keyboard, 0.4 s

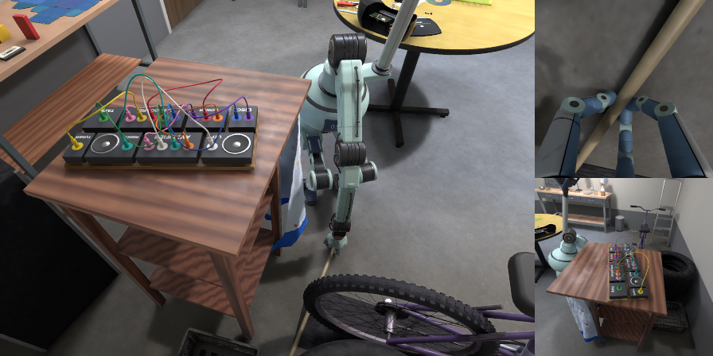R 265 1459 722, 0 100 1, 90 0 -43, 11, tips 0 -20 147, 5 8 143, -7 8 143. Base. Camera 1478, -4 77 63, 100 5 0

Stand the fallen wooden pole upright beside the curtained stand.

> d56 r4 s1 e4 x11
